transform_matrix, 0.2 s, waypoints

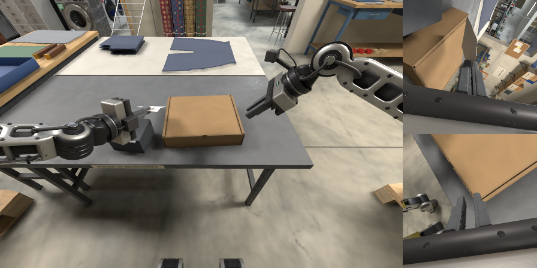R 482 -147 174, 20 54 -82, 94 -35 -1, 14. L 503 173 164, 86 -41 -32, 34 -2 94, 0. Base. Head 0 48. Camera 119 0 480, 67 0 -74, 0 -100 0
right matrix: 0.287 0.938 0.196 0.482 0.766 -0.347 0.541 -0.147 0.576 -0.005 -0.818 0.174; gripper: 0.014
left matrix: 0.388 0.341 0.856 0.503 0.914 -0.021 -0.406 0.173 -0.120 0.940 -0.320 0.164; gripper: 0.000
base: 0.000 0.000 0.000
head: -0.001 0.838

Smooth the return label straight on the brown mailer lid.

right matrix: 0.286 0.937 0.201 0.508 0.765 -0.349 0.541 -0.145 0.577 -0.001 -0.817 0.175
left matrix: 0.372 0.341 0.863 0.516 0.920 -0.015 -0.391 0.148 -0.120 0.940 -0.320 0.164
